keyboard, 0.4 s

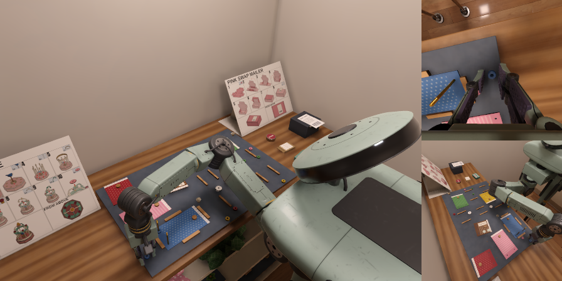R -200 835 514, 0 100 0, -89 0 -45, 26. Base. Camera 1685, 0 60 80, 100 -1 0

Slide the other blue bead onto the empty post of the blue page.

> x14
